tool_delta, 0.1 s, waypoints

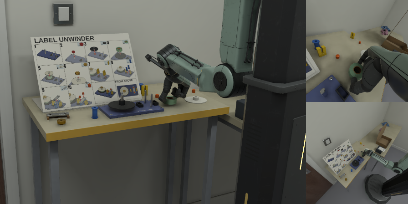R 87 501 1588, -22 96 20, 68 0 73, 32, tips 21 21 135, 21 92 137, 8 52 84, -14 49 75. Base. Camera 1372, 1 31 95, 100 -4 0

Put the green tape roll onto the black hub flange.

R533458447500500499486t501513496i502487496m500500495r500501496 B500500499
